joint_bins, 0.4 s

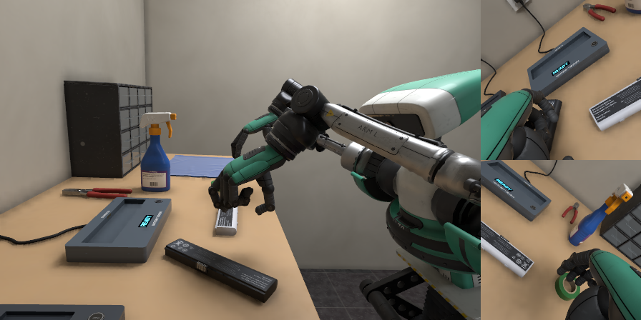R joints 129 54 -71 116 -97 94 -122, 529 -149 106, 2 6 -100, 100 5 3, 75, tips 15 2 125, 24 92 125, 4 92 125, -12 92 122, -27 94 108. L joints 138 53 -90 109 84 -81 58, 577 146 71, 0 -7 -100, -100 2 -1, 31, tips 15 -15 112, 16 -78 111, 6 -44 73, -10 -40 66, -21 -40 59. Torso joints 86. Camera 611 629 278, -5 -97 -22, -100 5 5

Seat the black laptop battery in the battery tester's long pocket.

148 139 143 124 149 160 118 198 128 128 128 127 128 128 128 128 128 128 128 128 128 128 128 136 111 115 110 106 88 189 83 128 133 127 128 123 126 128 128 129 128 128 128 128 128 128 127
